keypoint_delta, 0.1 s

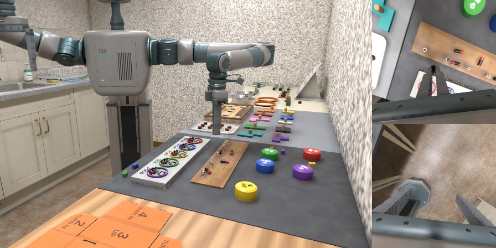R -600 71 975, 0 100 0, -100 0 0, 128. L 116 318 1019, 0 100 0, 14 0 -99, 11. Base. Camera 387, 0 27 96, 100 0 0

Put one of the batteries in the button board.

R500500500500500500500500500 L465494511507500513495500487 B500500500
